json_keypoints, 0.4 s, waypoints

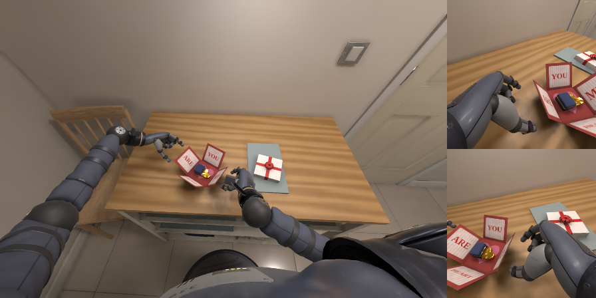R 411 -93 75, 47 49 -74, 72 -69 -1, 36, tips 15 12 124, 15 82 125, 6 44 75, -10 40 66, -22 39 59. L 601 109 58, -40 -50 -77, -78 63 -1, 55, tips 15 0 125, 15 -95 126, 6 -44 74, -10 -40 66, -21 -39 60. Base. Head -12 52. Camera 125 -15 636, 61 -12 -78, -20 -98 0
{"right": {"points": [354.7, -151.4, 163.9, 390.3, -73.2, 75.6, 430.9, -112.3, 75.3], "thumb": [14.9, 11.6, 124.3], "index": [15.1, 82.2, 125.2], "middle": [6.4, 43.6, 74.6], "ring": [-9.6, 40.2, 65.7], "little": [-21.5, 39.3, 59.3]}, "left": {"points": [648.0, 169.1, 150.2, 571.5, 132.1, 57.6, 629.5, 85.3, 58.4], "thumb": [15.2, 0.4, 124.6], "index": [14.9, -94.8, 125.7], "middle": [6.2, -43.6, 74.0], "ring": [-9.6, -39.9, 66.4], "little": [-21.1, -38.9, 59.6]}, "base": [0.0, 0.0, 0.000], "head": [-0.201, 0.902]}

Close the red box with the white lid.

{"right": {"points": [352.2, -218.1, 186.5, 386.0, -134.6, 102.3, 428.8, -171.3, 102.1], "thumb": [15.0, 11.1, 124.3], "index": [15.1, 82.5, 125.2], "middle": [6.4, 43.7, 74.7], "ring": [-9.7, 40.4, 65.8], "little": [-20.8, 39.6, 58.9]}, "left": {"points": [613.0, 211.2, 141.3, 539.7, 150.3, 55.1, 624.0, 114.2, 57.8], "thumb": [15.2, 11.4, 123.0], "index": [15.0, -105.9, 123.5], "middle": [6.2, -43.6, 73.9], "ring": [-9.6, -40.0, 66.6], "little": [-21.4, -38.9, 60.2]}}
